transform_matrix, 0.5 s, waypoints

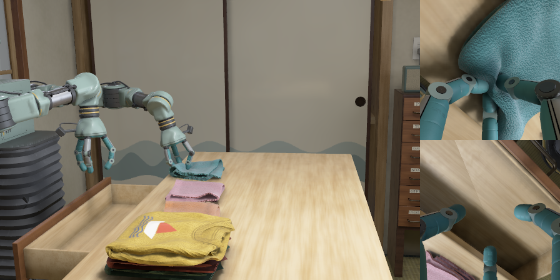R 510 -240 914, 6 -12 -99, -17 98 -13, 65, tips 0 -41 147, 35 20 147, -35 20 146. L 712 47 840, 31 -3 -95, 95 -8 31, 8, tips 0 16 144, 8 -5 142, -9 -5 142. Base. Camera 1155 -1625 1290, -20 96 -20, 98 19 -3
right matrix: -0.983 -0.172 0.065 0.510 -0.179 0.977 -0.118 -0.240 -0.043 -0.128 -0.991 0.914; gripper: 0.065; thumb: 0.000 -0.041 0.147; index: 0.035 0.020 0.147; middle: -0.035 0.020 0.146
left matrix: 0.084 0.947 0.310 0.712 0.996 -0.079 -0.028 0.047 -0.002 0.311 -0.950 0.840; gripper: 0.008; thumb: 0.000 0.016 0.144; index: 0.008 -0.005 0.142; middle: -0.009 -0.005 0.142
base: 0.000 0.000 0.000

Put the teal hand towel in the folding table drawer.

right matrix: -0.983 -0.172 0.064 0.511 -0.179 0.977 -0.118 -0.240 -0.042 -0.127 -0.991 0.913
left matrix: 0.083 0.948 0.306 0.697 0.997 -0.079 -0.027 0.044 -0.002 0.307 -0.952 0.875; gripper: 0.000; thumb: 0.000 -0.001 0.135; index: -0.012 0.007 0.128; middle: 0.011 0.007 0.128
base: 0.001 0.000 0.000
